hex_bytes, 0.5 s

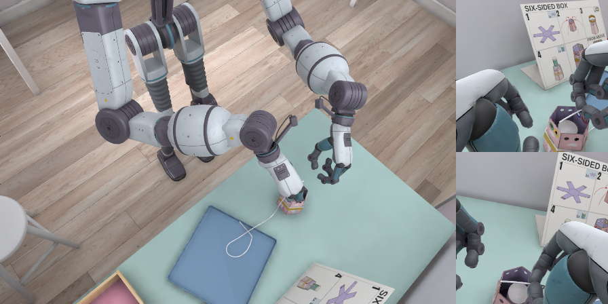R 246 1018 421, 26 96 10, 39 -1 -92, 0, tips 24 50 133, 28 64 135, 9 56 79. L 330 1021 479, -44 86 -26, -43 5 90, 6, tips 24 -40 133, 27 -77 136, 9 -54 93. Base. Camera 1932, 5 88 47, 100 -6 0

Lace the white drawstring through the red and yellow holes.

7788168897F27A07F3FEE8008008008008008008008008007FA800805800800800F3C800800800800800800800800800800800800
